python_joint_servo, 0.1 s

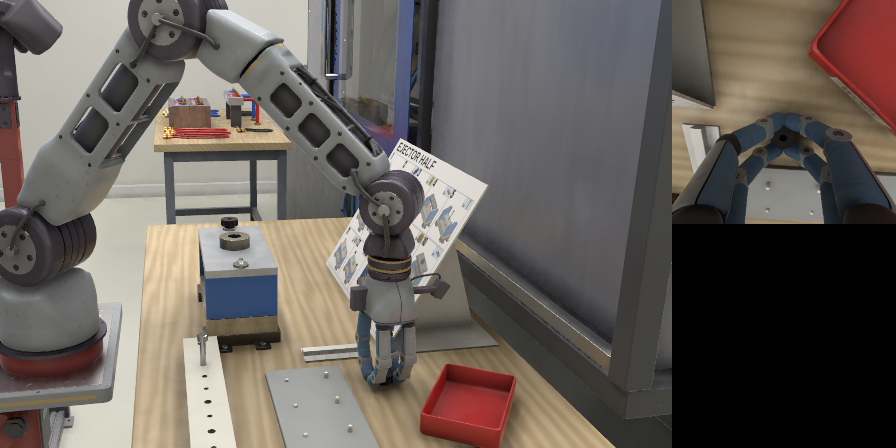R joints 30 32 101 0 48 54, 793 -281 865, 0 0 -100, 10 -100 0, 0, tips 20 -6 145, 18 7 146, -18 7 145, -18 -9 145. Torso joints 322. Base. Camera 504 -1166 1353, 23 93 -28, 97 -23 2
arm.servo_j([0.528, 0.554, 1.761, 0.003, 0.831, 0.942])
arm.gripper.move(0.000)
arm.move_thumb(0.020, -0.006, 0.145)
arm.move_index(0.018, 0.007, 0.146)
arm.move_middle(-0.018, 0.007, 0.145)
arm.move_ring(-0.018, -0.009, 0.145)
torso.move(0.322)
base.move(0.000, 0.000, 0.000)

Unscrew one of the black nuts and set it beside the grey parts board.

arm.servo_j([0.527, 0.557, 1.765, 0.003, 0.826, 0.937])
arm.gripper.move(0.013)
arm.move_thumb(0.019, -0.020, 0.146)
arm.move_index(0.018, 0.019, 0.147)
arm.move_middle(-0.018, 0.019, 0.146)
arm.move_ring(-0.018, -0.019, 0.147)
